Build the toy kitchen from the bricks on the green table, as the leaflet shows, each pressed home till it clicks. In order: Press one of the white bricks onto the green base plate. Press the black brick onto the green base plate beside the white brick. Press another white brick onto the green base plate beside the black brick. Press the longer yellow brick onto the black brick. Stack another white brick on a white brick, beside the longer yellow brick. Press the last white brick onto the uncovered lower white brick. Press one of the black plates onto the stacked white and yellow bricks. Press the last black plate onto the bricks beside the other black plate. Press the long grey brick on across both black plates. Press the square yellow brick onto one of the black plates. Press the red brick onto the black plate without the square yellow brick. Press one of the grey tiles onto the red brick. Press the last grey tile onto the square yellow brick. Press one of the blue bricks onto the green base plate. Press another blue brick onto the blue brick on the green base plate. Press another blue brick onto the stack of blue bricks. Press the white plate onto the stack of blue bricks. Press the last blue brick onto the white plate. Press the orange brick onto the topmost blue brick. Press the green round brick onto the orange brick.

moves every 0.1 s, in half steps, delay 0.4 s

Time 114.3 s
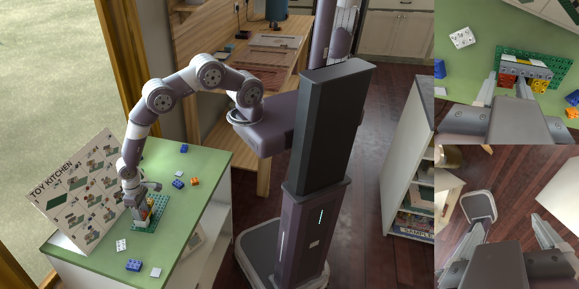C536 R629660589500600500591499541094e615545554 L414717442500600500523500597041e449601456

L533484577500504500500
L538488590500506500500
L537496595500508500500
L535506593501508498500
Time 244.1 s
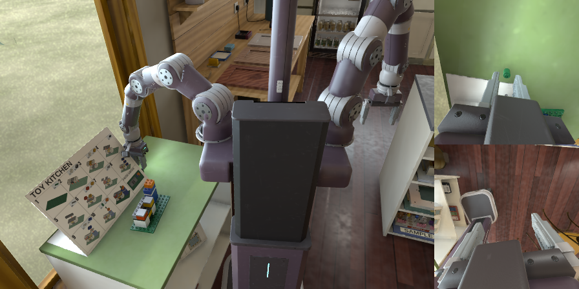C536 R641660492501600500599499488094e611544470 L397725519501600500593499464029e429609499

L506478505
L510456510
L511434508
L508422506500500500540
L496438495500500500540
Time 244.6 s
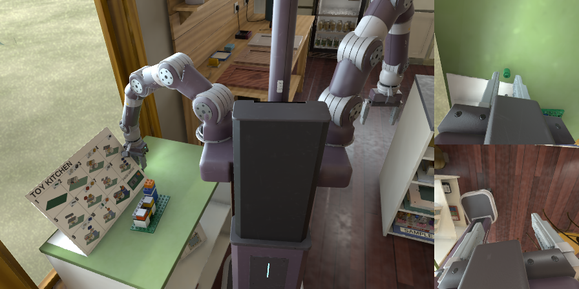C536 R641660492501600500599499488094e611544470 L398725520500600500593499464029e429607499

L489464484498500499540
L492484487500500497525
hold
hold
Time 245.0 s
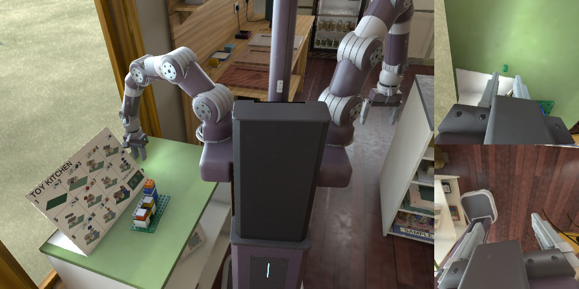C536 R641660492501600500599499488094e611544470 L399712522500600500593500464045e432597499

hold
L501498498
hold
L503506502
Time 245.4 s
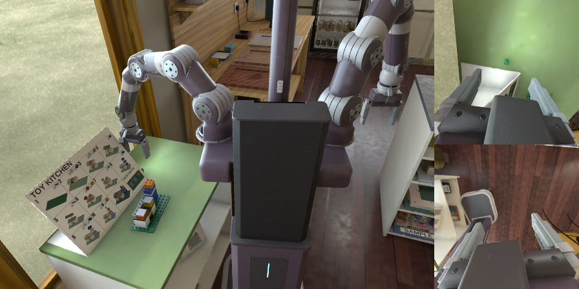C536 R641660492501600500599499488094e611544470 L397708519501600500593499464094e432594497

L509518512499500502500
L509540514
L502566507
Re502500501 L496572495502500501460e493568500
L492556484502500501460
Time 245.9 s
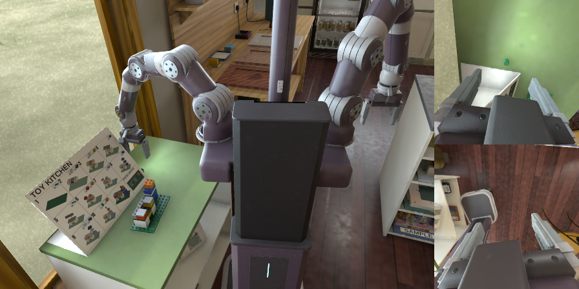C536 R641660492501600500599499488094e611544470 L398709520501600500593499464094e432596498

L494532485502500501460
L497510490502500501476
L501500496
L501498498500500500500
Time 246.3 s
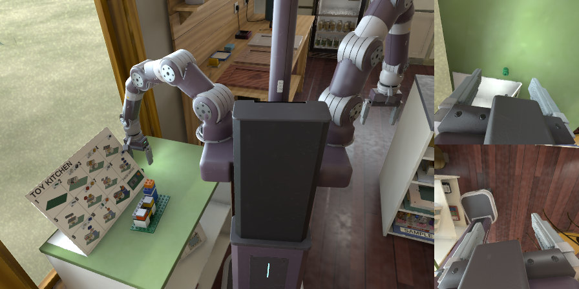C536 R641660492500600500599500488094e612544470 L398721521500600499593499464082e430606499

hold
hold
L501498498
hold
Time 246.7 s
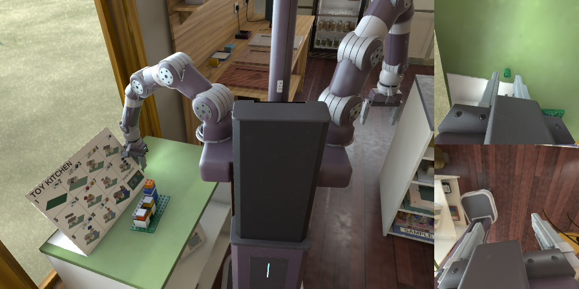C536 R641660492501600500599499488094e612544470 L397725519500600500593500464030e430610498

hold
L509478504
L513454510
L511432508
L506424505500500500540
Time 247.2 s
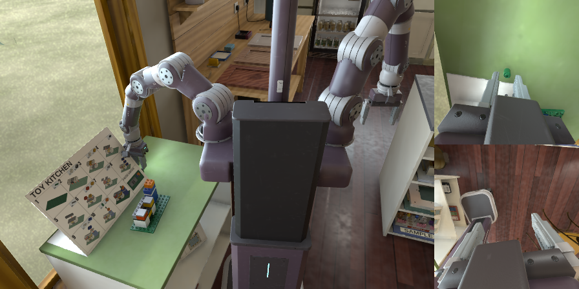C536 R641660492501600500599499488094e612544470 L397725519500600500593500464030e429610498

L496438495500500500540
L488464486498500499540
L490484487498500499524
hold
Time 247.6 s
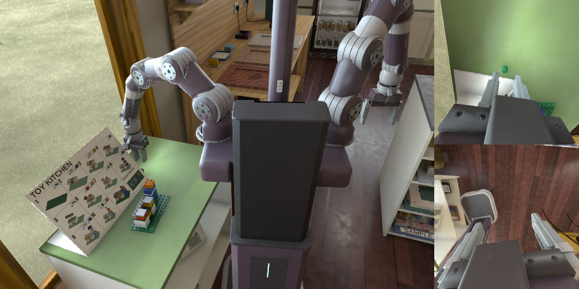C536 R641660492501600500599499488094e612544470 L399712521499600500593501464045e433598498

hold
hold
L506510509
L507528518503500500500
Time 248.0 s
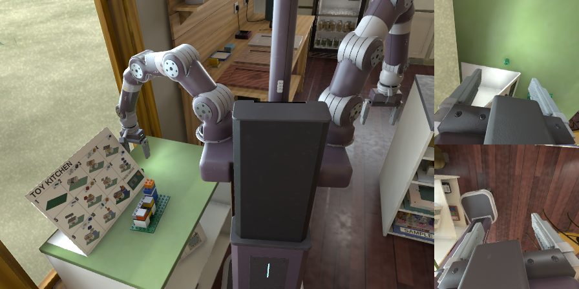C536 R641660492501600500599499488094e612544470 L397708519500600499593500464094e432594497

L503554510
L497572498500502500460
L496566489500502500460
L496544485502500501460
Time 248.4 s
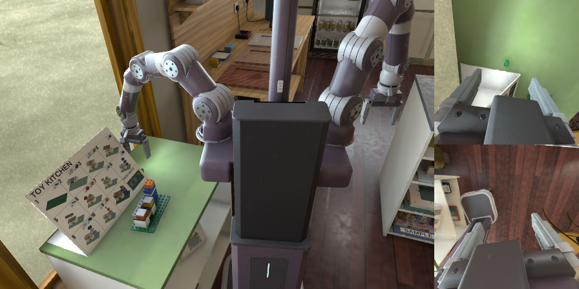C536 R641660492500600500599500488094e612544470 L398711521500600500593500464094e432597498

L498520489502500501476
L501504496
L501498498
hold
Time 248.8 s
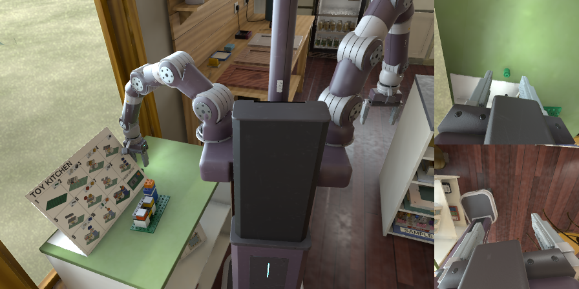C536 R641660492501600500599499488094e612544470 L397724520501600500593499464045e429609499

hold
hold
L504478505
L507456510499500502500
L508434509
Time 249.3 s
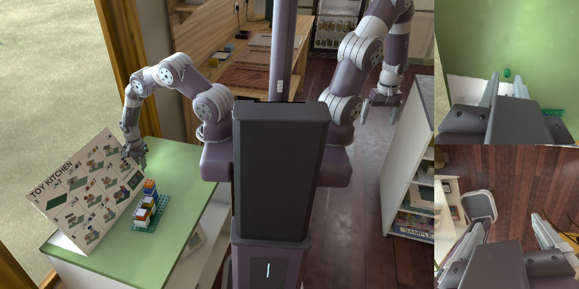C536 R641660492501600500599499488094e612544470 L397725520500600500593500463030e429610498

L505422504500498500540
L498438493501500498540
L495464484500500497540
L494484488498500499534
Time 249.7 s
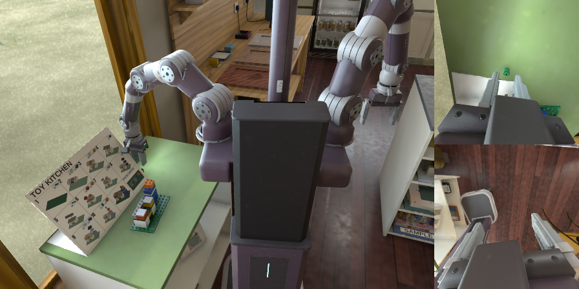C536 R641660492501600500599499488094e612544470 L398717521499600500593500464030e431602499

L499496494500500500500
hold
L501498498
hold
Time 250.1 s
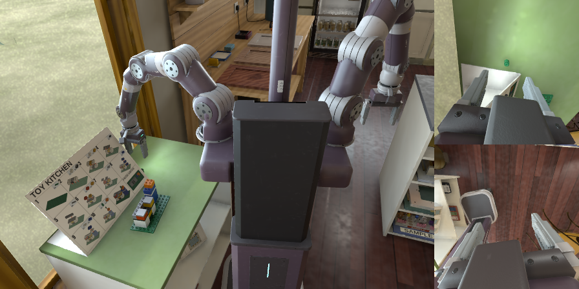C536 R641660492501600500599499488094e612544470 L397708520500600500593500464094e432594497

hold
L506512509
L511528516
L507554510
L499572502500500500460
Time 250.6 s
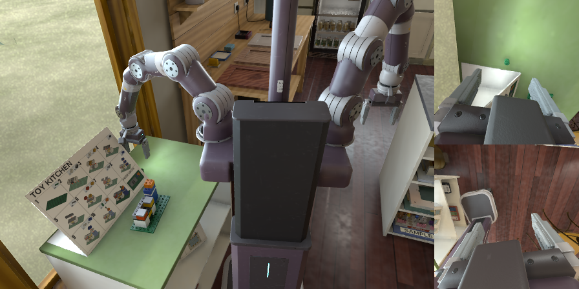C536 R641660492501600500599499488094e612544470 L397708519500600500593500464094e432594497

L494566491500500500460
L493544482500500500460
L495520486502500501475
hold
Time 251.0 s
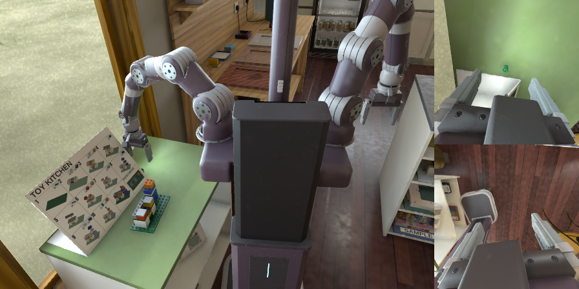C536 R641660492500600500599500488094e612544470 L399717522500600500593500464094e432600499

hold
hold
hold
hold
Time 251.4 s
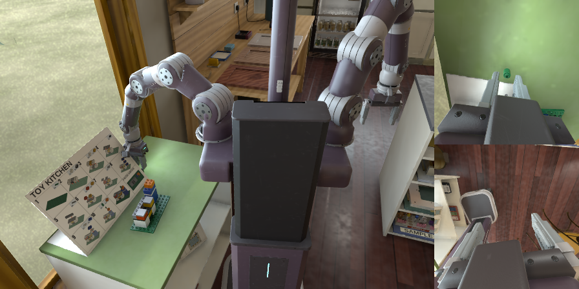C536 R641660492501600500599499488094e612544470 L397725519500600500593499464030e429610498

L508478503
L514454508
L514434508
L506424505500500500540
L496438495498500499540
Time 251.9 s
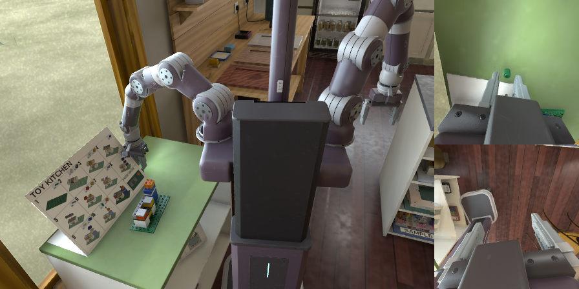C536 R641660492501600500599499488094e612544470 L397725519500600500593500464030e429610498

L488462486498500499540
L488484489500500500531
hold
L500498497
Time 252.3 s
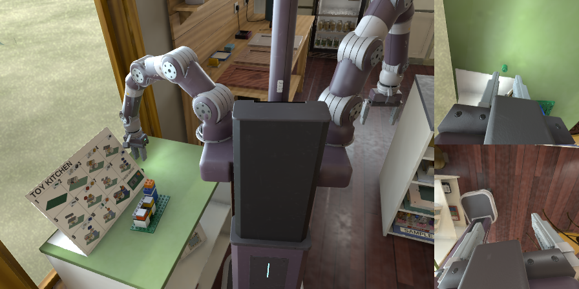C536 R641660492501600500599499488094e612544470 L399711521499600500593501464048e432596498

hold
hold
hold
L507512508
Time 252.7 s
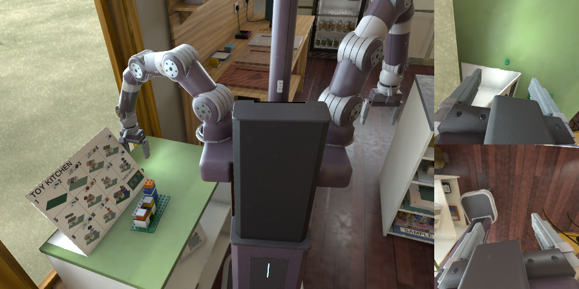C536 R641660492501600500599499488094e612544470 L397708519500600500593500464094e432594497

L513528517501500498500
L507554510
L500574500500500500460
L494564491500500500460
L492544484500500500460
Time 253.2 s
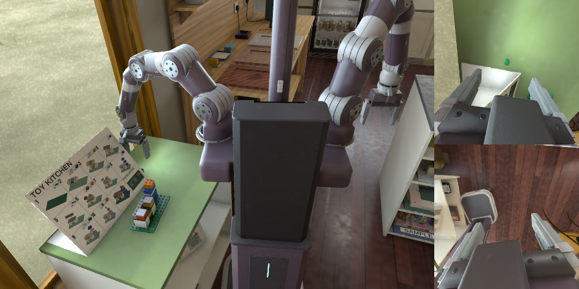C536 R641660492501600500599500488094e612544470 L398710521500600500593500464094e432597498

L495520486502500501472
L500504493
hold
hold
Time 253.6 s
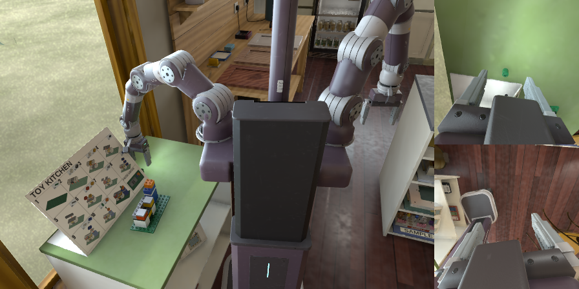C536 R641660492501600500599499488094e612544470 L398723521501600499593499464048e429609499

hold
hold
L506478505
L510456510499500502500
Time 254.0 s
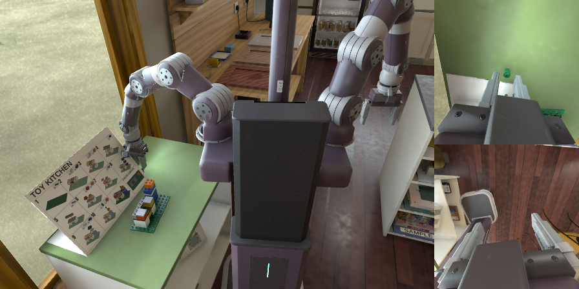C536 R641660492501600500599500488094e612544470 L397725519501600500593499464030e429609498

L510434510
L508424506500500500540
L498440493501500498540
L489462484500500497540
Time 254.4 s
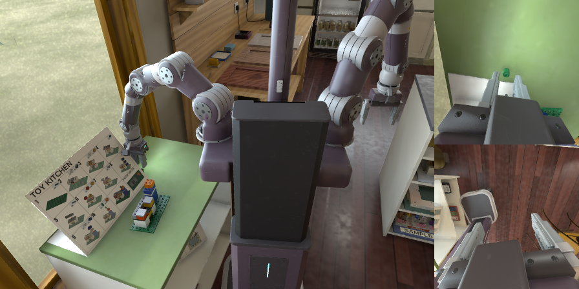C536 R641660492501600500599499488094e612544470 L398722520500600500593500464030e429608499

L490484487498500499525
L496496495
hold
hold
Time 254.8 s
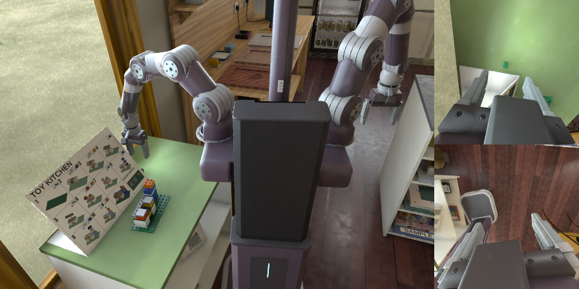C536 R641660492500600500599500488094e612544470 L398708520500600500593500464076e432595497

hold
hold
L507510508
L511528516503500500500
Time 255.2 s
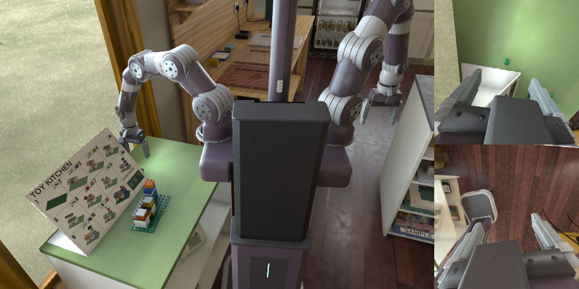C536 R641660492501600500599499488094e612544470 L397708520500600499593499464094e432594497

L507554510
L500574500500500500460
L493566490500500500460
L492544484502498501460
L495520486500498503476
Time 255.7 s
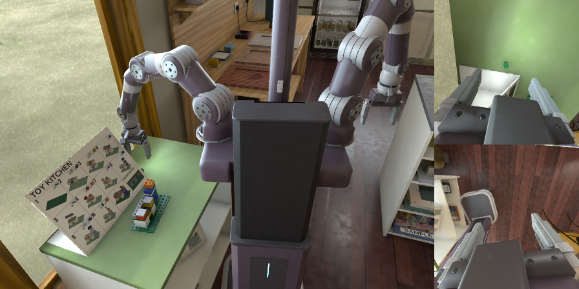C536 R641660492500600500599500488094e612544470 L399712522501600500593500464094e431600499

hold
hold
hold
hold
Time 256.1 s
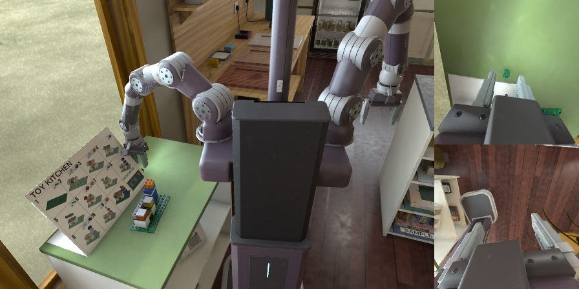C536 R641660492501600500599499488094e612544470 L397725520501600500593499464042e429609499

hold
L506476505
L511454508
L512434504
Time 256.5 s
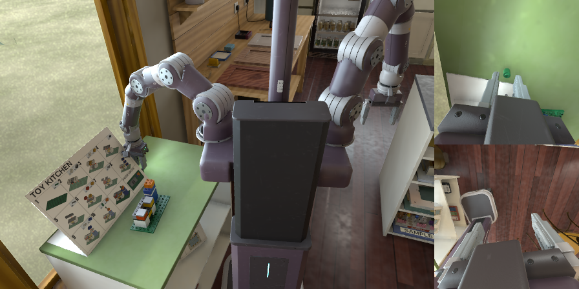C536 R641660492501600500599499488094e612544470 L397725519500600500594500465030e429609499

L508424499501502498540
L498438493501502498540
L487464490500500500540
L490484493498500499525
